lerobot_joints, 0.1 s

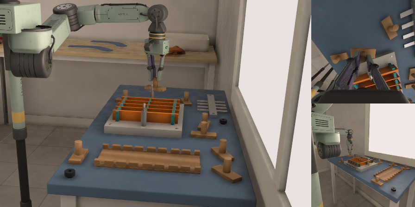R joints -94 107 83 100 -108 -93 -75, 595 332 116, 0 0 -100, 93 -38 0, 18. Torso joints 603. Base. Camera 728 -1208 468, -8 95 -29, 99 9 4
{"j1.pos": -94.3, "j2.pos": 106.9, "j3.pos": 83.2, "j4.pos": 100.3, "j5.pos": -107.8, "j6.pos": -93.3, "j7.pos": -75.3, "grip.pos": 15, "t1.pos": 602.7, "forward.pos": 0.0, "left.pos": 0.0, "turn_left.pos": 0.0}

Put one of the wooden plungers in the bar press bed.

{"j1.pos": -95.5, "j2.pos": 110.9, "j3.pos": 78.3, "j4.pos": 102.7, "j5.pos": -113.1, "j6.pos": -96.0, "j7.pos": -82.9, "grip.pos": 7, "t1.pos": 603.1, "forward.pos": -0.2, "left.pos": 0.0, "turn_left.pos": 0.0}
